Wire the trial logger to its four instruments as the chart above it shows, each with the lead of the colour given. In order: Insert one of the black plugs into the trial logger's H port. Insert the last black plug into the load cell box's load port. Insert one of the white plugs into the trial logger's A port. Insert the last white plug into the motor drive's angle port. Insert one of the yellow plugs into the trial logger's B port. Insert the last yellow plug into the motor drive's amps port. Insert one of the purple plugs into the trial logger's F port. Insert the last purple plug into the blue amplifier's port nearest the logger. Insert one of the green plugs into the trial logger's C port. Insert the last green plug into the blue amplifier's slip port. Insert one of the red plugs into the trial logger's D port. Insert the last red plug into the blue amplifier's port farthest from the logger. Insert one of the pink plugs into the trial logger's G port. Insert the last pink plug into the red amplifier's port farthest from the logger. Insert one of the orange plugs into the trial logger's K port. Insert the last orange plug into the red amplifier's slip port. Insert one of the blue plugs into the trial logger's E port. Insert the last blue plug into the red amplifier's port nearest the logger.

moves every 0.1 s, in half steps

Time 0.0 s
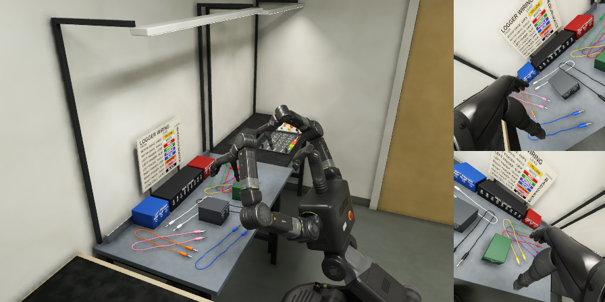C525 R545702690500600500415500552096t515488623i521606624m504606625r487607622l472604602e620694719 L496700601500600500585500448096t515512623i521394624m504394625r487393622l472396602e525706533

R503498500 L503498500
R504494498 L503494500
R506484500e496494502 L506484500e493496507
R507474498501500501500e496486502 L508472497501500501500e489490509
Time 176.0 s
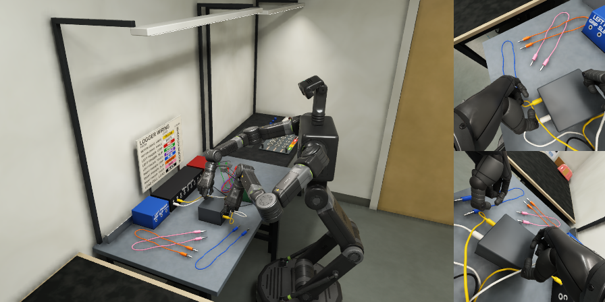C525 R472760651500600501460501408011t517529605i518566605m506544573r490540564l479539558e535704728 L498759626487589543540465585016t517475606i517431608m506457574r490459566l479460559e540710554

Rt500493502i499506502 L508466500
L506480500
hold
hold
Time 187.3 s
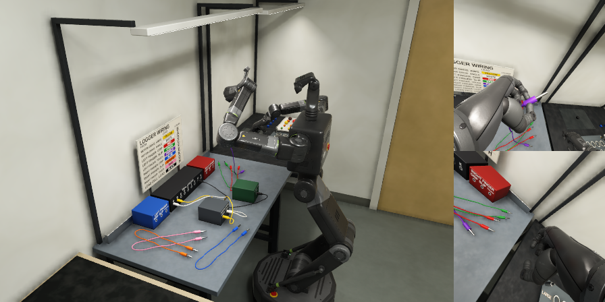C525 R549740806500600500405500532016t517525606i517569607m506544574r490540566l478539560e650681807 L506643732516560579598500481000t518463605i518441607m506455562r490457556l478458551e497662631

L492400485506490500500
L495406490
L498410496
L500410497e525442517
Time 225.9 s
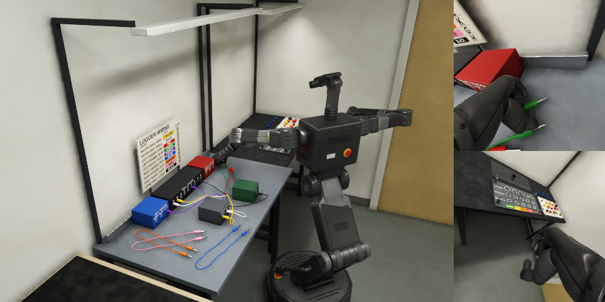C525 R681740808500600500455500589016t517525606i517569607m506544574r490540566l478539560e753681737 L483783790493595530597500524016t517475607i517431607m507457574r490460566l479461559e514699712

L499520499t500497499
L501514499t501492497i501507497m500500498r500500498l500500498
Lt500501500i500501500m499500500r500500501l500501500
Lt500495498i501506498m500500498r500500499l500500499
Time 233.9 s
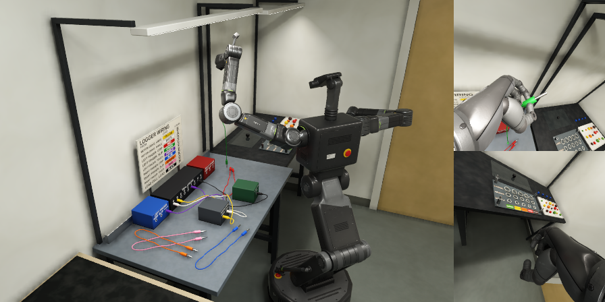C525 R681740808500600500455500589016t517525606i517569607m506544574r490540566l478539560e753681737 L498604745532557576592500461000t518463605i519441607m506455563r490457556l478458551e501645658

hold
L513500501500500503500
L528500501503500506500
L551502500505500512500
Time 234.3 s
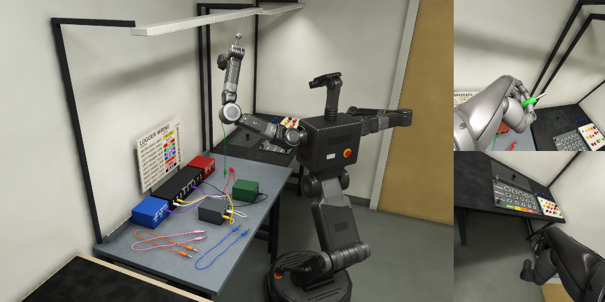C525 R681740808500600500455500589016t517525606i517569607m506544574r490540566l478539560e753681737 L501604745531557576592502461000t518463605i519441607m506455563r490457556l478458551e501645658

L574504499508500518500e499502486
L595504499510500525500e502496489
L609506501511500526500e505490494
L612514501510502525500e507486501
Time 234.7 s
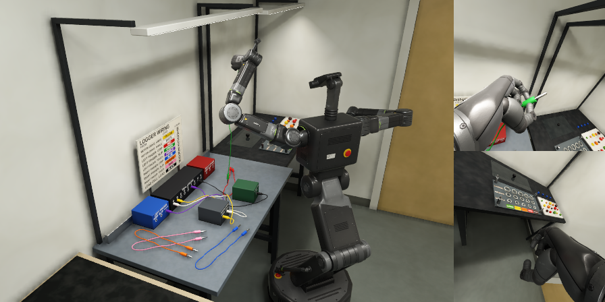C525 R681740807500600500455500589016t517525606i517569607m506544574r490540566l478539560e753681737 L521606745520555581590522462000t518463605i519441607m506455563r490457556l478458551e501645656

L603526502510502522500
L582542499507502517500
L558558493503506511500
L523572483502514507500
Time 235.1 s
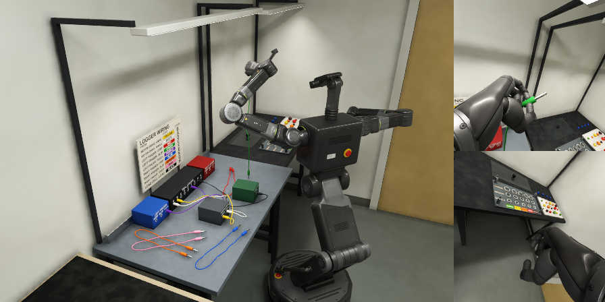C525 R681740808500600500455500589016t517525606i517569607m506544574r490540566l478539560e753681737 L537615745517554583586534461000t518463605i519441607m506455563r490457556l478458551e501645656

L489578474500522503500
L455578460500528500500
L435574452499534499500
L425572449499538499500
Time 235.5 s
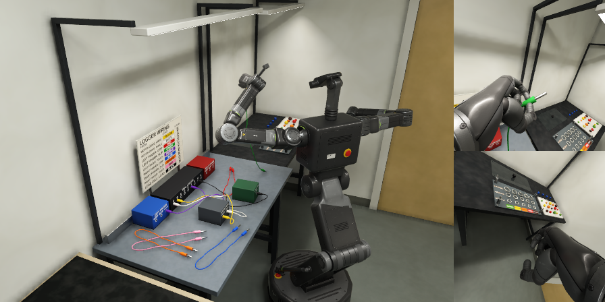C525 R681740807500600500455500589016t517525606i517569607m506544574r490540566l478539560e753681737 L529631736533554578576534444000t518463605i519441607m506455563r490457556l478458551e497665642

L424572447499540499500
L422572452497530500500
L421574459493518502500e529574440
L420582469483500504500e523556459
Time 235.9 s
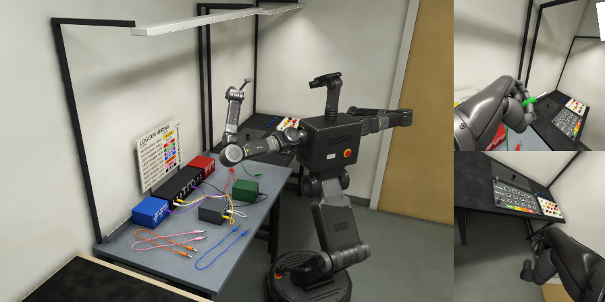C525 R681739807500600500455500589016t517525606i517569607m506544574r490540566l478539560e753681737 L514647726546556569564532431000t518463605i519441607m506455563r490457556l478458551e502685625

L422588476475484504500
L423594481468466506500
L423594481465452506500
L426596474463444505500
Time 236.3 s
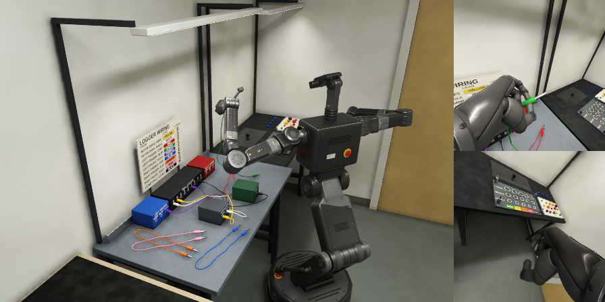C525 R681739807500600500455500589016t517525606i517569607m506544574r490540566l478539560e753681737 L497667721527572564580520443000t518463605i519441607m506455563r490457556l478458551e506691619

L430596464466440502500e513512482
L435594455472438499500
L438594449474436499500
L439598445474434496500
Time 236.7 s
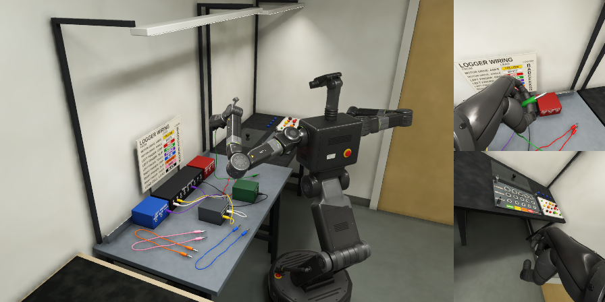C525 R681739807500600500455500589016t517525606i517569607m506544574r490540566l478539560e753681737 L483687711502584555597511479000t518463605i519441607m506455563r490457556l478458551e509693614

L440596444477436496500
L442598442480438495500e512496484
L443598443481438497500e505496491
L448602445485438502500e503492494
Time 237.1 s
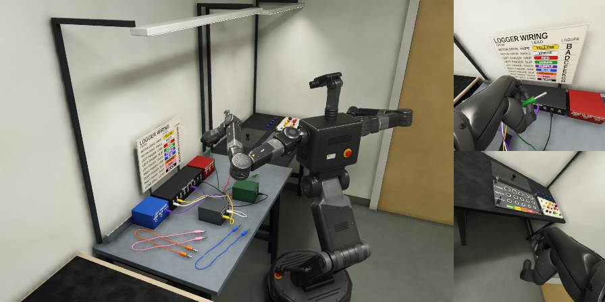C525 R681739807500600500455500589016t517525606i517569607m506544574r490540566l478539560e753681737 L471708698485590540597507521000t518463605i519441607m506455563r490457556l478458551e512693610

L450604445485440508500e499488499
L455604446485444511500e492484506
L458606446485444511500e481482521
L458608446485444511500
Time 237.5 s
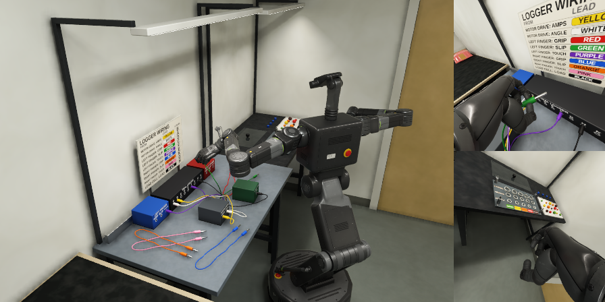C525 R681739807500600500455500589016t517525606i517569607m506544574r490540566l478539560e753681737 L461730685466592521581517556000t518463605i519441607m506455563r490457556l478458551e511690611

L455606446483444509500
L455604446482446508500
L458602448483448507500
L465596455485454505500
